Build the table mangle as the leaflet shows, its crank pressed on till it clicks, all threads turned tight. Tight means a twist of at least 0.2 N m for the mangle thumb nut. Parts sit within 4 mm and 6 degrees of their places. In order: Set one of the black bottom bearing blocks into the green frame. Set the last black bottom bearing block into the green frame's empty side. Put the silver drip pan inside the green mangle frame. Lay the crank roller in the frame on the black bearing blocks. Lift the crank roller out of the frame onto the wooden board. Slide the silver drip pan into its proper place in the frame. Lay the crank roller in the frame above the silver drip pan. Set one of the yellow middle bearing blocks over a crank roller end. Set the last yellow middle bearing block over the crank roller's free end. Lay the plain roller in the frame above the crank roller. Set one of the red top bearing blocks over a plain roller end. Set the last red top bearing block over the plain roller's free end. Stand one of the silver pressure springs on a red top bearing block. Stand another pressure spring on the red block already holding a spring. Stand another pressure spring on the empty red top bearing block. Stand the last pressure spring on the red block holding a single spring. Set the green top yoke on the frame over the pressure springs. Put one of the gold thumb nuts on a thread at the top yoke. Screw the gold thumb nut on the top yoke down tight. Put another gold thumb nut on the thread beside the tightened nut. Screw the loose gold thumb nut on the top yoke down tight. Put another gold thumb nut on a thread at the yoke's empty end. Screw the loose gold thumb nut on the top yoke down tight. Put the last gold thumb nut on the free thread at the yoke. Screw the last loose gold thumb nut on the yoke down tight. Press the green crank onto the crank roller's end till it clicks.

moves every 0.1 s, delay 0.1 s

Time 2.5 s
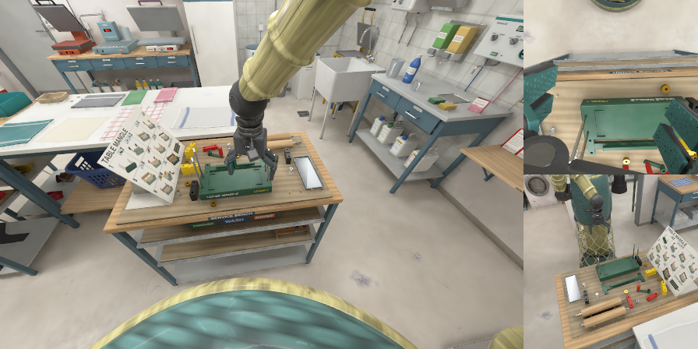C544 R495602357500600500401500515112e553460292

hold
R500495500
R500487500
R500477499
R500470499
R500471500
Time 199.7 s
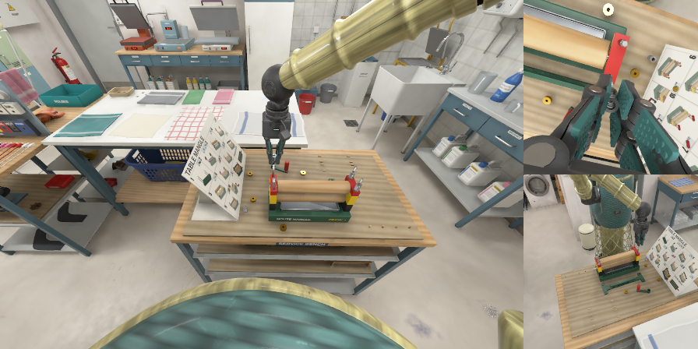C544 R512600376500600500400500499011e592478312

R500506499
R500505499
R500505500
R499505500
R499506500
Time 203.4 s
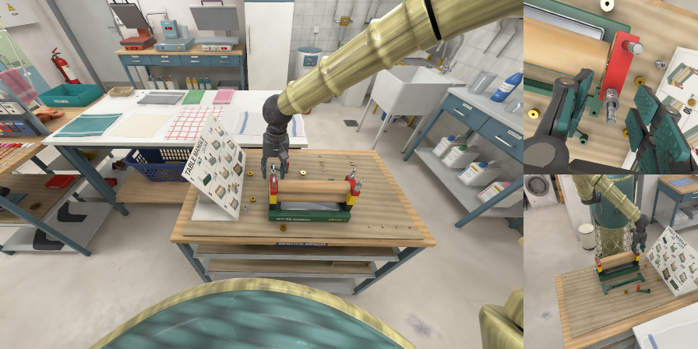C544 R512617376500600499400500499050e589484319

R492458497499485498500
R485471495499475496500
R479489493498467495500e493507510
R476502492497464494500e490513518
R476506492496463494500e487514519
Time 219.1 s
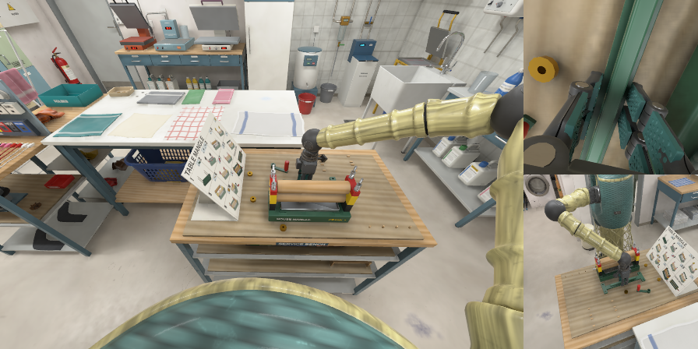C545 R549658402500600500501500400029e628537334

R500446499e506475485
R501446498e506474484
R503447493e508474481
R507448488e512475478
R512450483e516477474
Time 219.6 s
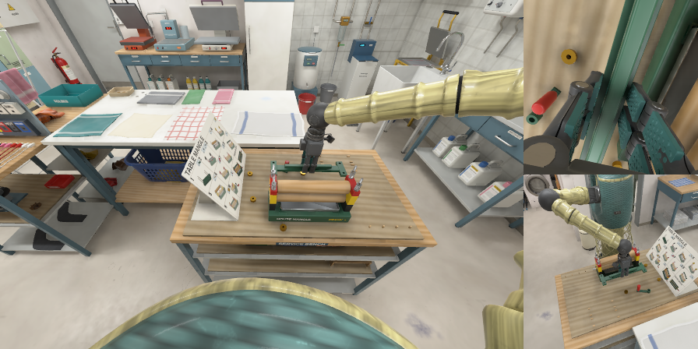C544 R550632400500600500501500400029e632524326

R515453478e519479470
R518457474e521481467
R520461470e524483464
R523468465e527488461
R526475462e529493459
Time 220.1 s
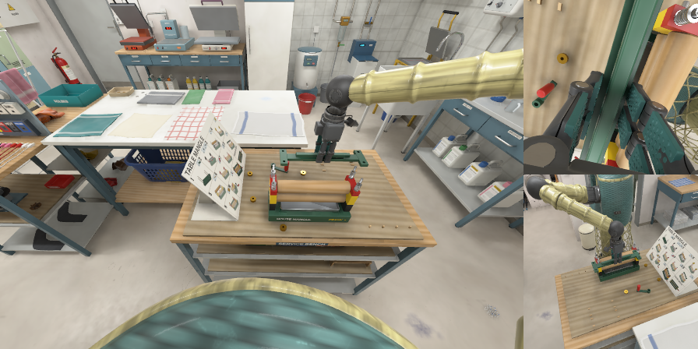C544 R559608389500600500501500400029e643513310

R527483461e529497459
R526490463e527501462
R518500473e520505474
R510507484
R504506494
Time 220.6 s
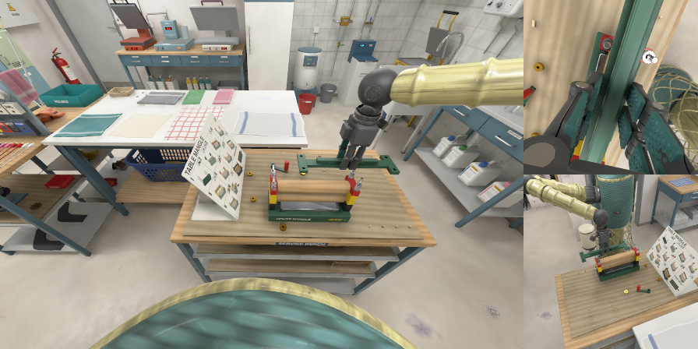C544 R572601371500600500501500400029e657513291

hold
hold
R499499499
hold
hold
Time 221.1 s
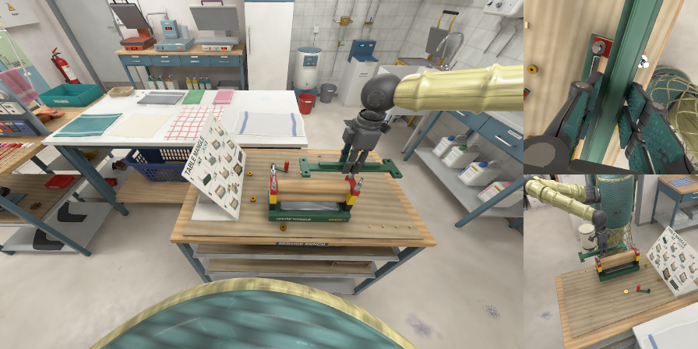C544 R573603369500600500501500400029e658513290

R499499499
R499499499
hold
hold
R489499500
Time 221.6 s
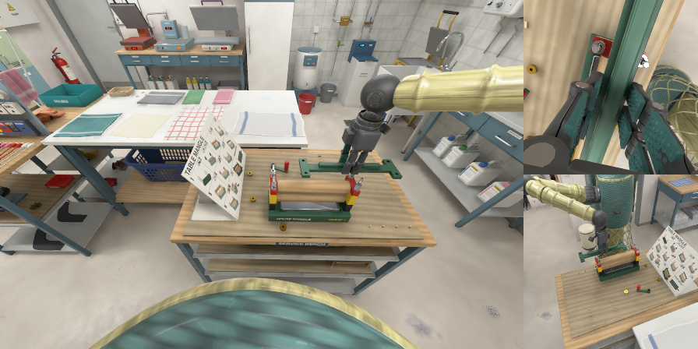C544 R573603369500600500501500400029e658513290

R479499500
R469499500
R464499500e481492520
R463499500501500500500e480493522
R465499501
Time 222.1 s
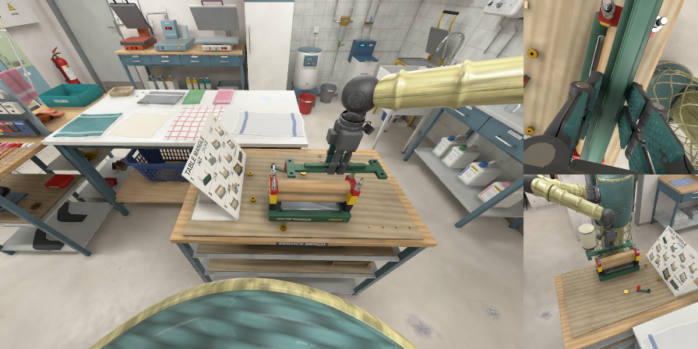C544 R560603369501600500501500400029e652510297

R470499501
R478499500
R488499499
hold
R500498500
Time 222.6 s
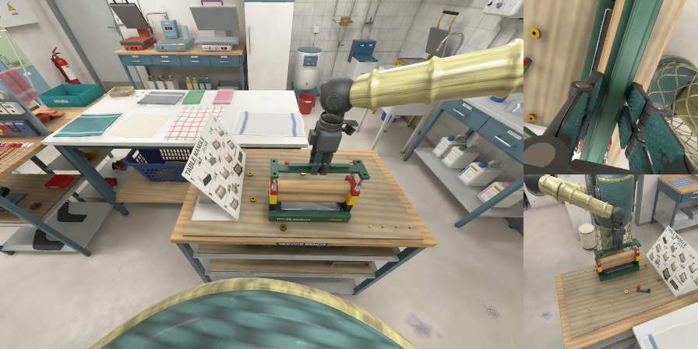C544 R548604369500600500501500400029e642506304

hold
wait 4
R500498500
hold
hold
R500498499
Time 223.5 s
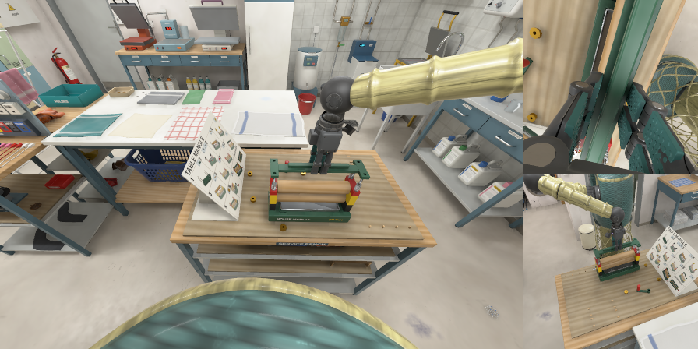C544 R548604369500600500501500400029e642506304

hold
hold
R500500500
R500502500
R499504500
R499504500
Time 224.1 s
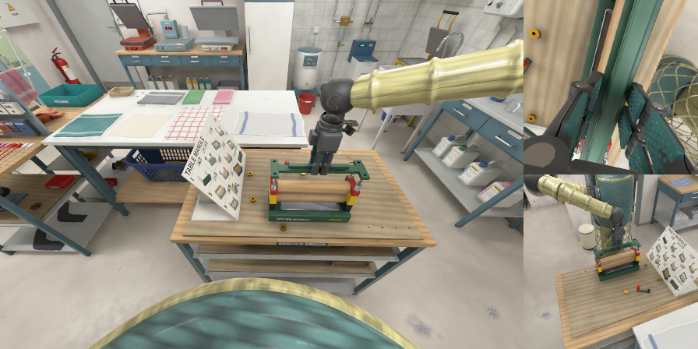C544 R548605369500600500501500400029e643506304

R499504500
R500504499e503505501
R500504499
R500504500
R499504500
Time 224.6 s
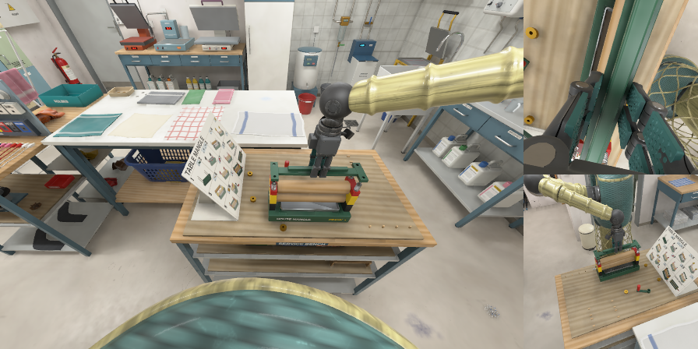C544 R548608369500600500501500400029e643508305

R499504500
R500504500
R500504500
R499504500
R499504500
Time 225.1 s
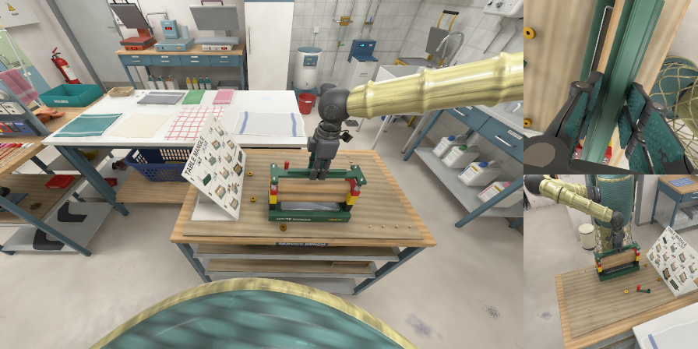C544 R548611369500600500501500400029e642509307

R500504499
R500503499
hold
hold
hold
hold
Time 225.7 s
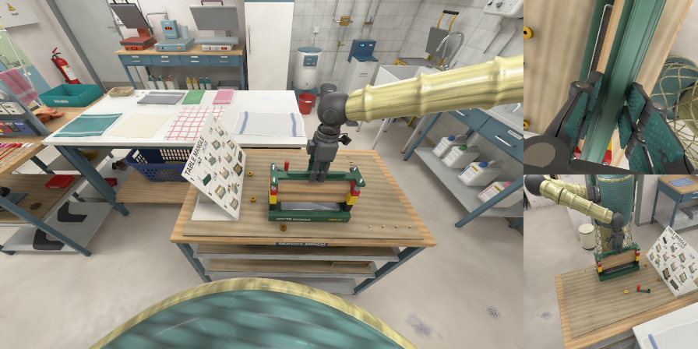C544 R548613369500600500501500400029e642509307

hold
hold
hold
hold
R500500500500500500526
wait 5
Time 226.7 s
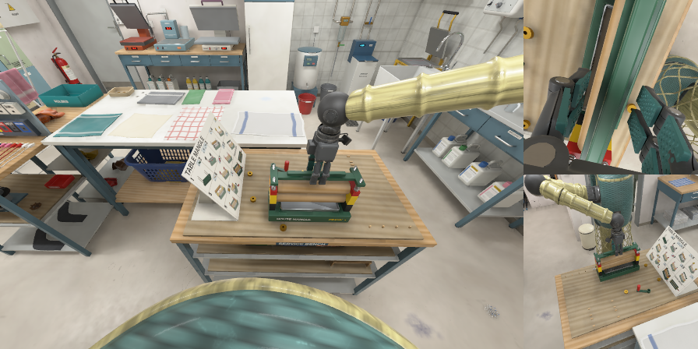C544 R548613369500600500501500400056e642510307

R499489500
R498477498500502500500
R493468493500513500500
R487467488500524500500e491476487
R481475484500531500500e486475490
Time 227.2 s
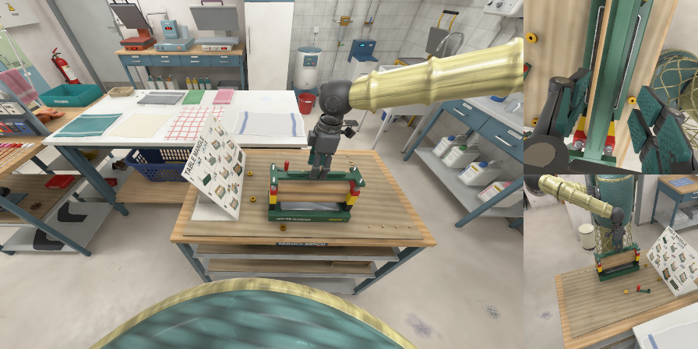C544 R546603367500600501488501401056e641505304

R479486481500534500500e482474493
R478495480499535500500e478473494
R478499480499536501500e476474495
R478506480500536500500e474476498
R479511481500536500500
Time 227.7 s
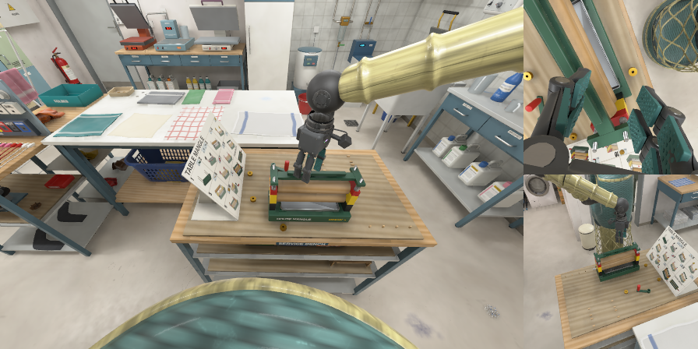C544 R536598356500600500431500428056e631490300

R480519481500536501500
R480524482500535501500
R481531483499533500500e460484511
R483537485499529500500e458490517
R488543490500520501500e462497521
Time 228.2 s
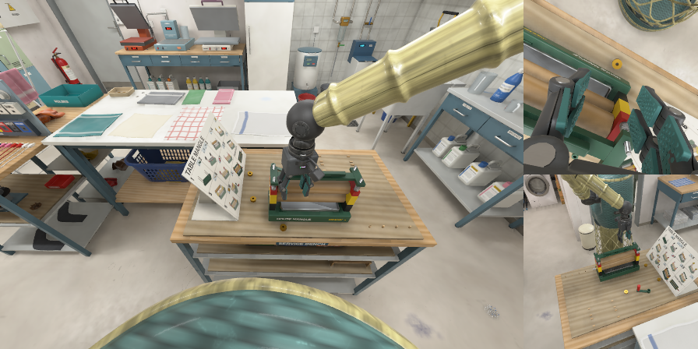C544 R526611347501600500401501484056e612478302

R494544494500511501500e468504524
R498544497e473510526
R500543500500501500500e474513527
R500543501e474515527
R500541500e473515525
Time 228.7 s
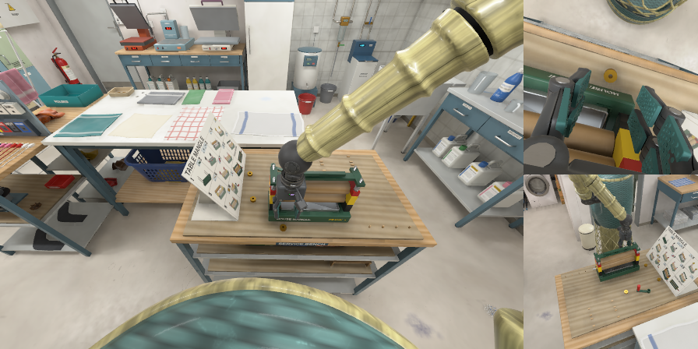C544 R523635344500600499400500499056e593481314

R500534500e476513520
R499524500e481509514
R500512500e489504507
Re496500502
hold
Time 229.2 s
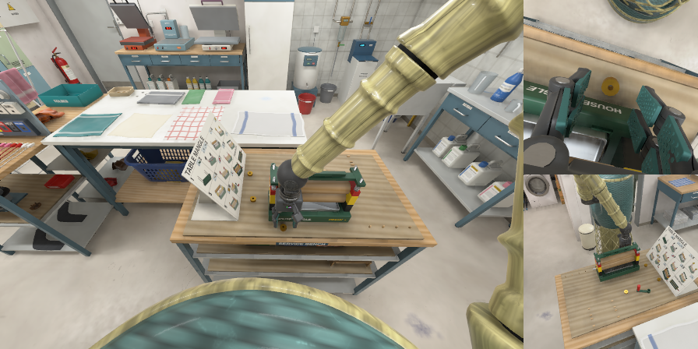C544 R523649344500600500400500499056e583487324

R500500499
hold
hold
R500501499500497500492
R500503497500493500500
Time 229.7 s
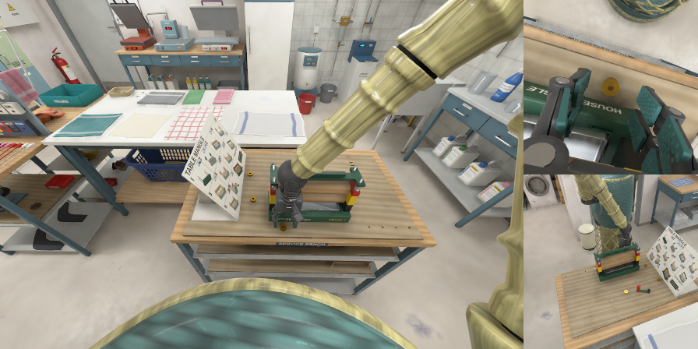C544 R523649344500600500400500498056e582487324

R501505495500490500500
R501507494500488500500e502505504
R501510493500487500500e500507506
R501514494500488500500e495508508
R501517496500492500500e489509510
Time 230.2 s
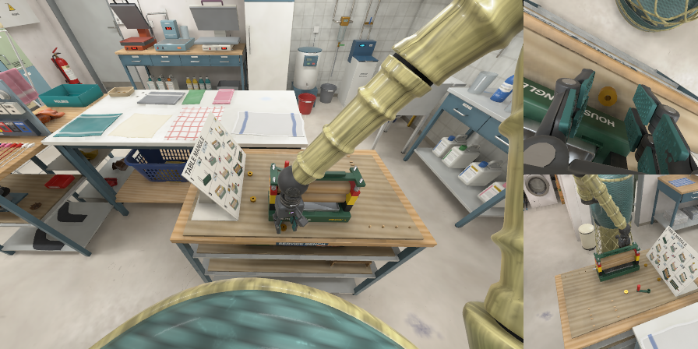C544 R524653341500600500403500478048e582489326

R500520498e485510512
R500519500e484510511
R500516500e486508509
R500508500e492505505
Re497501502
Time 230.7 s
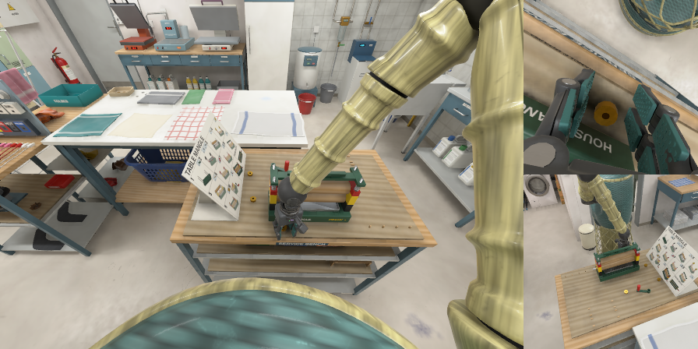C544 R524662340500600499404500473048e575495331

hold
R500500500
R500500500500500500470
hold
hold
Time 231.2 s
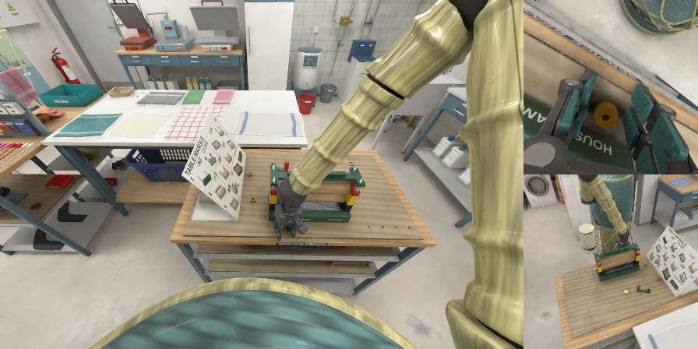C544 R524662340500600500404500473034e575495332

hold
hold
hold
R499489500e509494493
R499476500e520487485
R500461499e531481477
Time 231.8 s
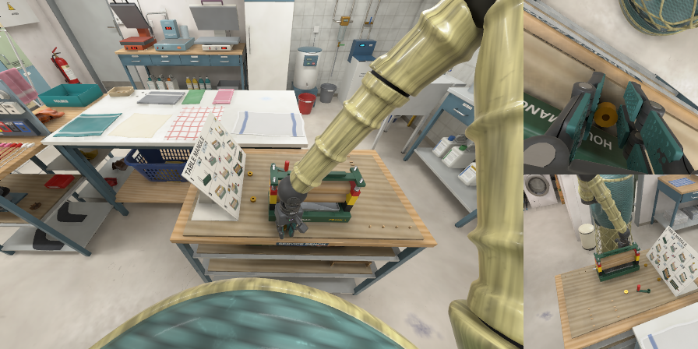C545 R524659340500600500404500473026e576494330

R500452499e537478471
R499447499e540479467
R499445499e539481466
R499444500e536482466
R499445500500499500500e533485467
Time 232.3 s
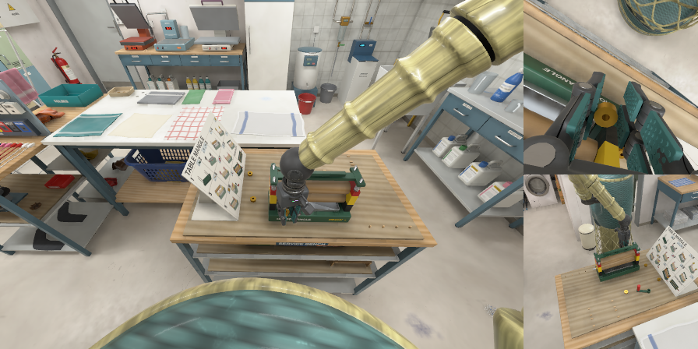C544 R524632340500600500404500473026e595483315

R499446501500494500500e533491469
R498449504500486500500e532497475
R495462508499471500500e530510492
R493477513499457499500e526522509
R493489515500450499500e523529518
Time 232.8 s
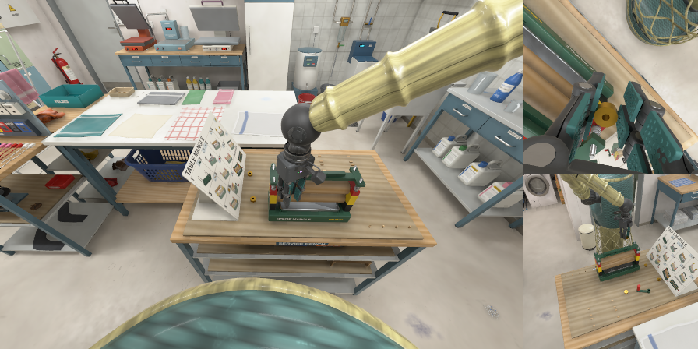C544 R522607343500600500417500445026e612479302

R492494515500448500500e519530520
R492495514500448500500e515529521
R493496514500449500500e512528520
R493497515500449500500e510526518
R493498514500449500500e507526518
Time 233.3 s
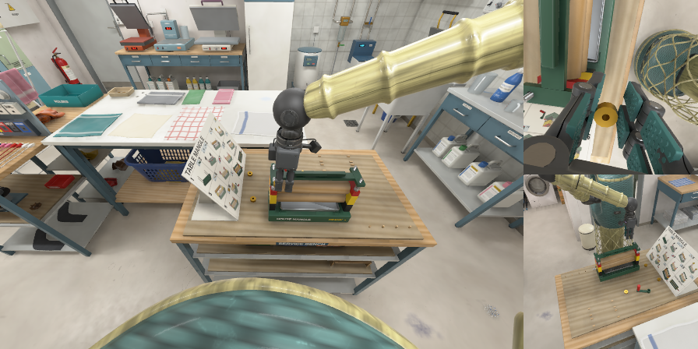C544 R519604350500600500497500400026e621494312

R492496513501449500500e507525517
R492496513501449500500e505524516
R492496514500449500500e504523515
R493497514500449500500e502523515
R493496514500449500500e501522514
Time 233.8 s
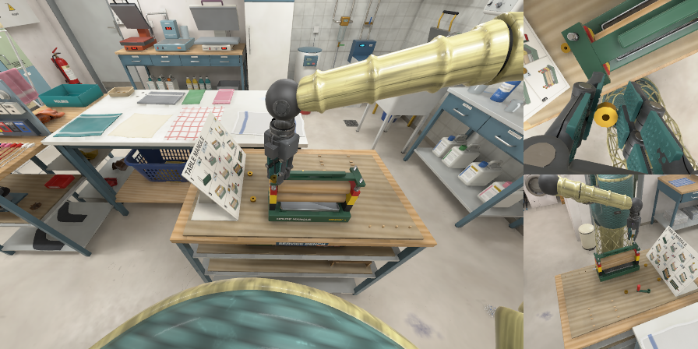C544 R514602357500600500580500440026e624508321

R492496513500449500500e500521514
R492497513500450500500e499520514
R493499512500454500500e498519513
R495504509500465500500e499516510
R497508505500476500500e499513507
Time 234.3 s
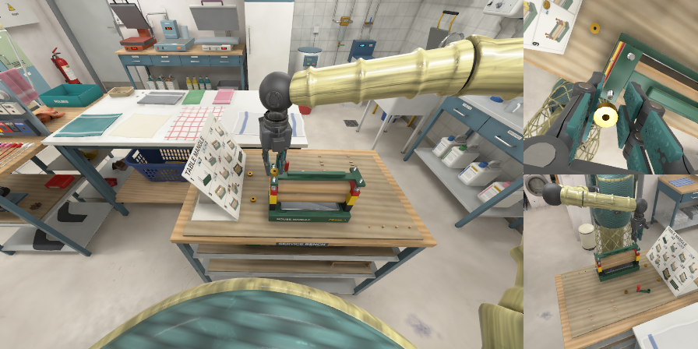C544 R510601364500600500597500524026e624519329

R498506502501488500500e499507504
hold
hold
hold
hold
R500500500
